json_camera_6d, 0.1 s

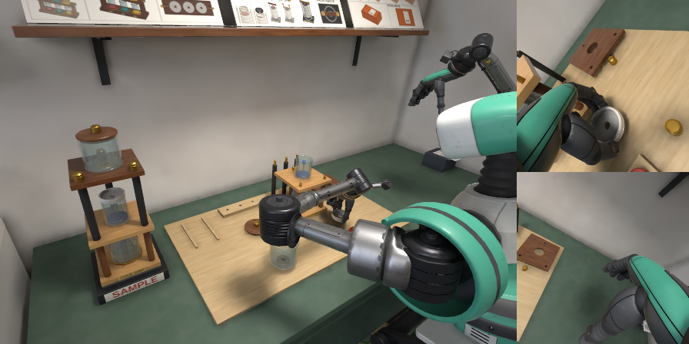R 566 -220 984, -2 89 46, -37 -43 82, 96, tips 15 -12 123, 21 106 124, 4 106 125, -13 107 122, -28 104 102. L 296 151 1045, -3 89 46, 12 46 -88, 52, tips 15 -15 124, 24 -82 126, 6 -82 125, -10 -40 62, -21 -39 56. Base. Camera 660, 2 -89 -46
{"right": {"position": [0.566, -0.220, 0.984], "rotation": [-0.928, 0.157, -0.339, -0.373, -0.433, 0.821], "gripper": 0.096, "thumb": [0.015, -0.012, 0.123], "index": [0.021, 0.106, 0.124], "middle": [0.004, 0.106, 0.125], "ring": [-0.013, 0.107, 0.122], "little": [-0.028, 0.104, 0.102]}, "left": {"position": [0.296, 0.151, 1.045], "rotation": [0.992, -0.035, 0.121, 0.123, 0.463, -0.878], "gripper": 0.052, "thumb": [0.015, -0.015, 0.124], "index": [0.024, -0.082, 0.126], "middle": [0.006, -0.082, 0.125], "ring": [-0.010, -0.040, 0.062], "little": [-0.021, -0.039, 0.056]}, "base": [0.000, 0.000, 0.000]}

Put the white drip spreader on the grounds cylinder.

{"right": {"position": [0.566, -0.220, 0.984], "rotation": [-0.928, 0.157, -0.338, -0.373, -0.434, 0.820], "gripper": 0.096, "thumb": [0.015, -0.012, 0.123], "index": [0.021, 0.106, 0.124], "middle": [0.004, 0.106, 0.125], "ring": [-0.013, 0.107, 0.122], "little": [-0.028, 0.104, 0.102]}, "left": {"position": [0.286, 0.109, 1.012], "rotation": [0.992, -0.034, 0.120, 0.123, 0.461, -0.879], "gripper": 0.037, "thumb": [0.016, -0.038, 0.120], "index": [0.022, -0.070, 0.125], "middle": [0.006, -0.069, 0.123], "ring": [-0.010, -0.040, 0.059], "little": [-0.021, -0.040, 0.054]}, "base": [0.000, 0.000, 0.000]}
